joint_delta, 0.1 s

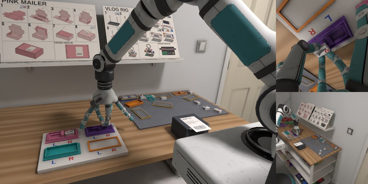R joints -31 38 95 0 47 33, 549 299 63, 0 -1 -100, 100 -2 0, 23, tips 0 -19 147, 101 -33 138, 12 16 146, -11 16 146, -106 -35 135. Torso joints 701. Base. Camera -149 446 453, 87 -36 -34, -37 -93 4

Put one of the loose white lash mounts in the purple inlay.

R499503501501496499485t500504498i501500500m500497499r499497499l499500500 B500500500
